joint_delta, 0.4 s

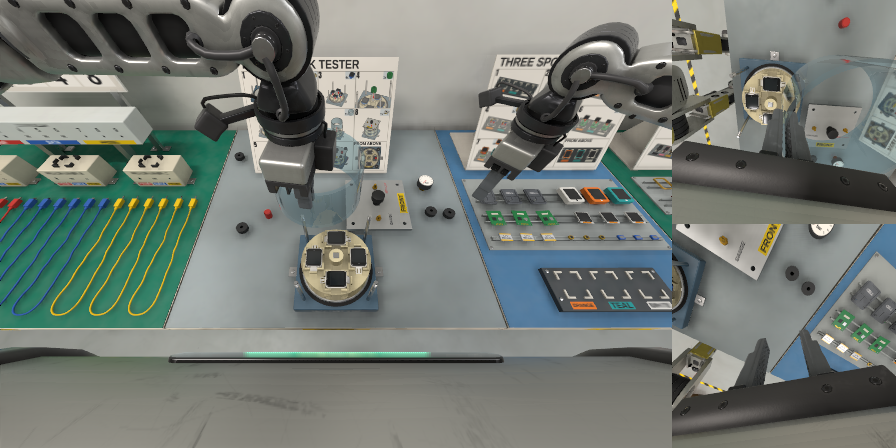R joints 85 66 -87 113 -92 90 2, 399 -290 198, 0 0 -100, 71 -71 -1, 40. L joints 97 26 -89 119 -82 91 -5, 328 46 253, 0 0 -100, 99 -15 0, 6. Torso joints 467. Base. Head 0 58. Camera 109 0 526, 53 0 -85, 0 -100 0

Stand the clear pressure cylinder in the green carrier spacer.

R500500500500500500500500 L499457525647514494501494 B500500500 E501500
